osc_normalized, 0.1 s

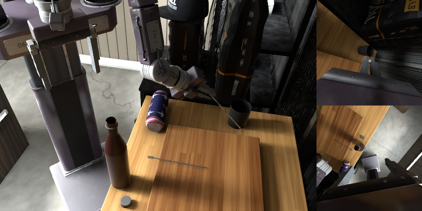R 444 -55 418, 0 0 -100, 0 -100 0, 110. L 485 369 198, 10 78 -62, 41 54 74, 8. Camera 1013 -172 818, -62 39 -68, 53 85 0

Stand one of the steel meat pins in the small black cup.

[-0.001, 0.002, 0.000, 0.000, 0.000, 0.000, -1.00, -0.021, 0.091, 0.055, 0.010, 0.102, -0.054, 0.99]
